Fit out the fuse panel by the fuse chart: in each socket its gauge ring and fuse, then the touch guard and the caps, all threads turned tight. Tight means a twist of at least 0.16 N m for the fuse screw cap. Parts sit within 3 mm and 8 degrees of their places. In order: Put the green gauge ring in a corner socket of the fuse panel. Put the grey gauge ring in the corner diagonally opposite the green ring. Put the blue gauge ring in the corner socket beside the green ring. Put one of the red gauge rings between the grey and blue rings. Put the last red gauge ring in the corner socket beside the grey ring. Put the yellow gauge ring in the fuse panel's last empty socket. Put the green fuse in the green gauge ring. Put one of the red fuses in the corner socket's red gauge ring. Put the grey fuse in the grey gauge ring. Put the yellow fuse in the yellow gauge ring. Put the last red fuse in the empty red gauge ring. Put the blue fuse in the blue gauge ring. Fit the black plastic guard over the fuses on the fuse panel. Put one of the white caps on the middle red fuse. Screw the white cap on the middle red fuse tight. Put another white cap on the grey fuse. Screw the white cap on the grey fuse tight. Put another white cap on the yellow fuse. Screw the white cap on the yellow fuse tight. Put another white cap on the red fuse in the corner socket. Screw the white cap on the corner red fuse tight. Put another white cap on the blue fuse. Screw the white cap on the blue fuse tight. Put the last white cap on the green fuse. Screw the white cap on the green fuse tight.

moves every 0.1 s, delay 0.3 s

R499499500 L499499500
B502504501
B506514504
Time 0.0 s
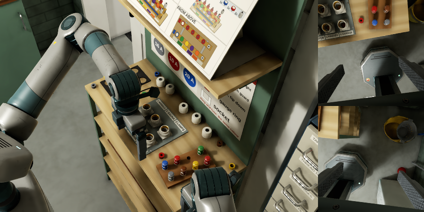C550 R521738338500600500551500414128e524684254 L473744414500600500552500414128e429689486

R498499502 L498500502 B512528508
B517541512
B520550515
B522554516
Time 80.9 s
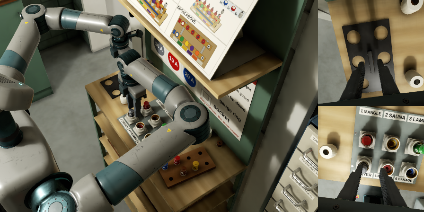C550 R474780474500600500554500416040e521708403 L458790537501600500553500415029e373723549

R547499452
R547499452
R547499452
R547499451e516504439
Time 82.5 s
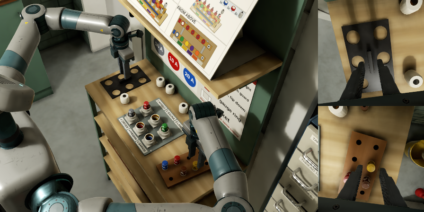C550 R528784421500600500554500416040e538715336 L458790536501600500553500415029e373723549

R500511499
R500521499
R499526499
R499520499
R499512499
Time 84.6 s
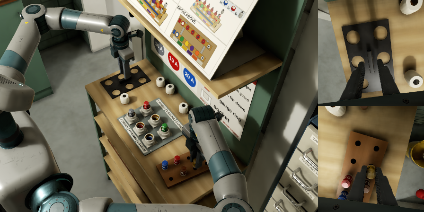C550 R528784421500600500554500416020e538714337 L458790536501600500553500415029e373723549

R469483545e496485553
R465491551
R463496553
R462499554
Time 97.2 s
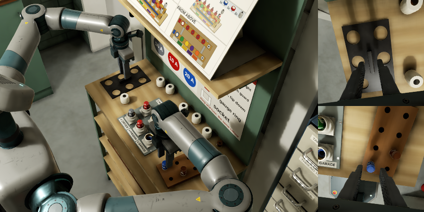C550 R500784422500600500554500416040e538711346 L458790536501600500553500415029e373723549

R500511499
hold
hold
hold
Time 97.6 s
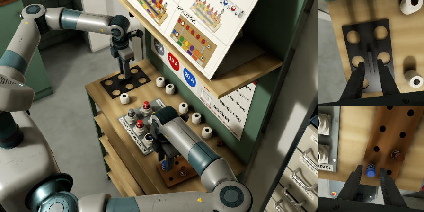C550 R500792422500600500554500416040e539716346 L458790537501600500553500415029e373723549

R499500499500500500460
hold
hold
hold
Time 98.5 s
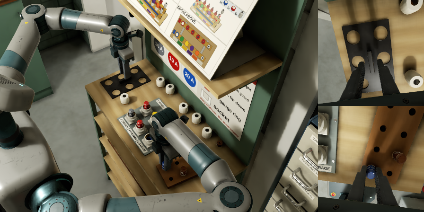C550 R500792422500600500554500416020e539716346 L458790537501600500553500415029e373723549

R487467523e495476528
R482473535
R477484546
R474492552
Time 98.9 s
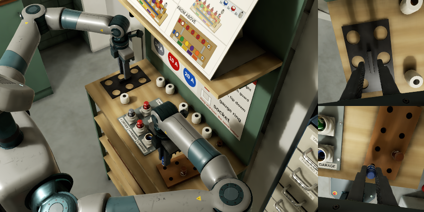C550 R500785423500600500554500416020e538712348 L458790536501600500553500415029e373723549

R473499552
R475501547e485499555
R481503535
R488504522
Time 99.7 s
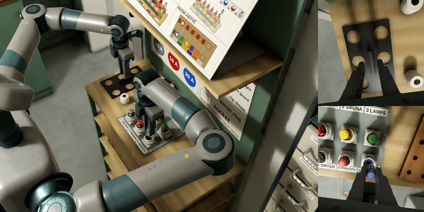C550 R486779451500600499554499416020e531706380 L457791537501600500553500415029e373723549

R500499499
hold
R500503499
R500510499
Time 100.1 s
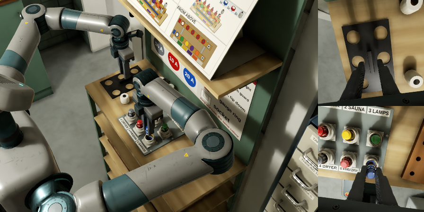C550 R485780452500600500554500416020e531706381 L458790537501600500553500415029e373723549

R500517499
R499521499
R499520499
R500516499
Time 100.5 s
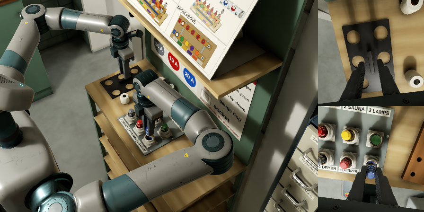C550 R485782452500600500554500416020e531707381 L458790537501600500553500415029e373723549

R500510498
hold
hold
hold
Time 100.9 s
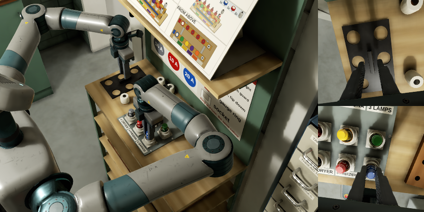C550 R485789452500600500554500416020e532712382 L458790537501600500553500415029e373723549

R500499499500500500536
hold
hold
hold
R499498498
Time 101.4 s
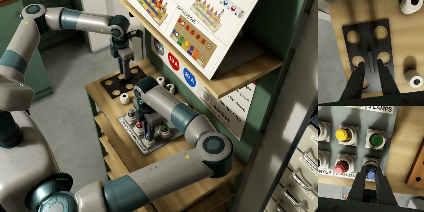C550 R485789452500600500554500416031e532713382 L458790537501600500553500415029e373723549

R499491498
R501482498
R512475493501500499500
R526473487
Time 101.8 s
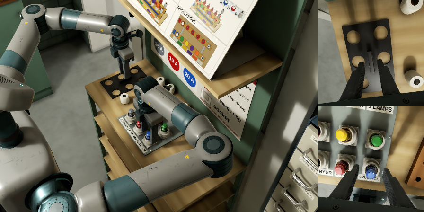C550 R485789452500600500554500416056e532713382 L458790537501600500553500415029e373723549

R542480480501500498500e510490462
R554488475502500498500e511496455
R560496472501500498500e512502450
R561498471501500497500e510505452
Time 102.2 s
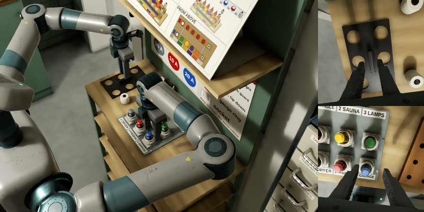C550 R493780449501600501554500416056e534708375 L457790537501600500553500415029e373723549

R561499471501500497500e508506453
R561499471502500497500e506507454
R562499471502500497500e504507457
R562500471e502506462
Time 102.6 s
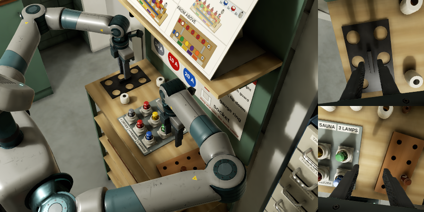C550 R511780441503600502554500416056e537708361 L458790537501600500553500415029e373723549

R558500472501500497500
R553501475
R540501481
R527503487
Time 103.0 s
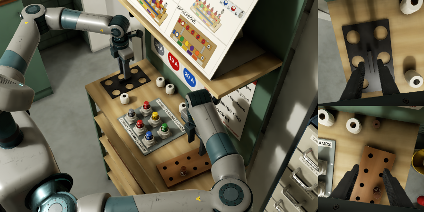C550 R532780432505600504554501416056e538710346 L458790536501600500553500415029e373723549

R513502493
R505501497
hold
hold
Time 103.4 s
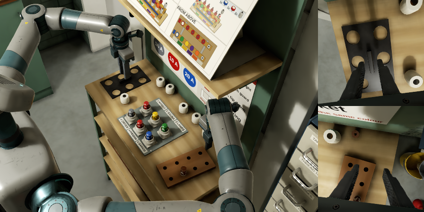C550 R546781425507600505554500416056e538712337 L458790536501600500553500415029e373723549

hold
hold
R499499500
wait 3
L499509499
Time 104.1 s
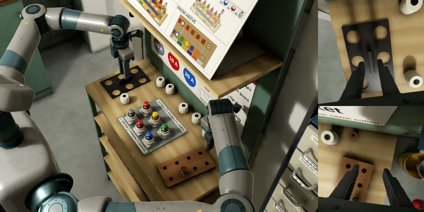C550 R546781425507600505554500416056e538712337 L458790536501600500553500415029e373723549

L499517499500499500500
L499520499
L499516500
L499509499500500500500
L499504499
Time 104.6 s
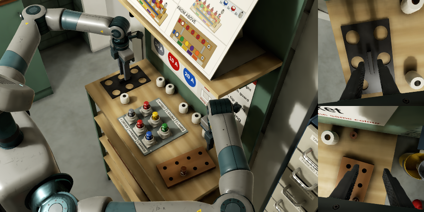C550 R546781425507600505554500416056e538712337 L458793536500600500554500416029e373724549

hold
hold
hold
L500499499500500500470
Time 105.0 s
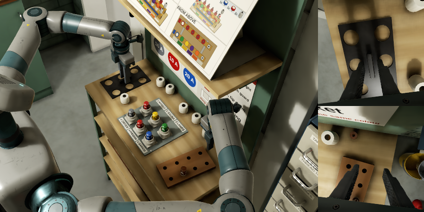C550 R546781425507600505554500416056e538712337 L457797536500600500554500416029e373727549

hold
hold
hold
L499497500
L499491500500497500500
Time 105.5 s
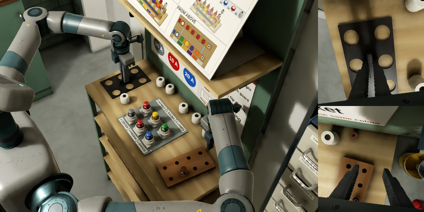C550 R546781425507600505554500416056e538712337 L458798536500600500554500416011e373727549

L499483499500493500500
L500473497500487500500
R499499499 L501465495500481500500e505484499
L503460491500477500500e509479498
L505460485500475500500
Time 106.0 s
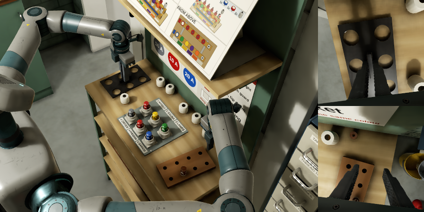C550 R546781425507600505554500416056e538712337 L458796537500600500557500418011e373726549

L509465476500473500500
L513471466500470500500
L518481454500466500500
L521490444500462500500
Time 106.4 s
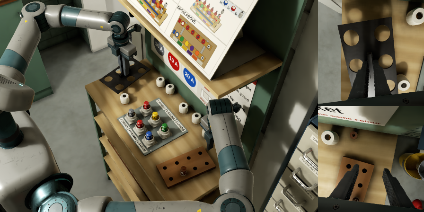C550 R546781425507600505554500416056e538712337 L459782533500600500578500437011e376718549

L524496439500459500500
L524498436499458500500e546490487
L524498436499458500500
L524498436499458500500
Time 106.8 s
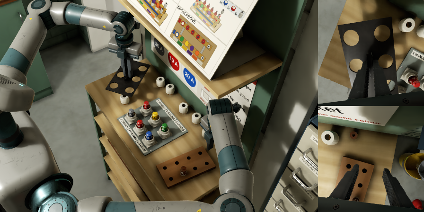C550 R546781425507600505554500416056e538712337 L465776518500600501596500474011e387714546

L525499437500458499500
L524499437500460499500
L524502437500471499500
L522505441499483499500e548497472
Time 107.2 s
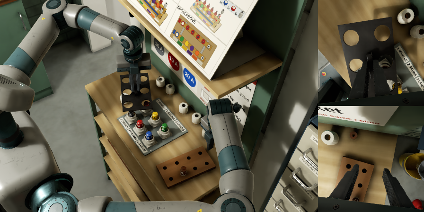C550 R546781425507600505554500416056e538712337 L473776499499600500599501517011e400711542

L516514456e535503479
L508521475
L502522490
L500517498
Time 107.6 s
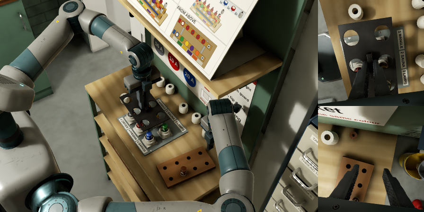C550 R546781425507600505554500416056e538712337 L482777475500600501585500553011e421709531

L499509500500500500500
hold
L499500500
hold
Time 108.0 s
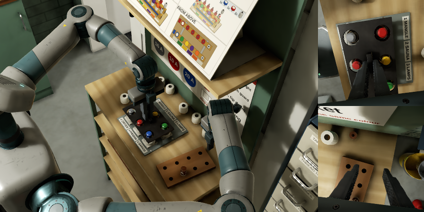C550 R546781425507600505554500416056e538712337 L484784471500600500584500554011e423712530

hold
hold
hold
hold
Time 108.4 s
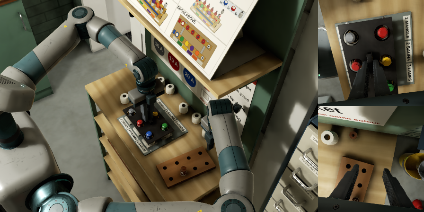C550 R546781425507600505554500416056e538712337 L484785471500600500584500554011e423713530

L498498501
hold
hold
L498499500
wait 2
L499502500
L499505500
L499506500
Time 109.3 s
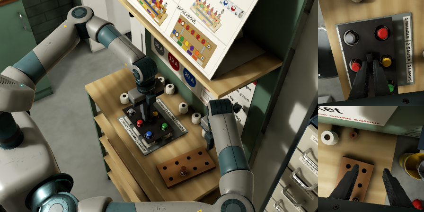C550 R546781425507600505554500416056e538712337 L484785471500600500584500554011e423713530

L499504500
L499502500
hold
L499500500
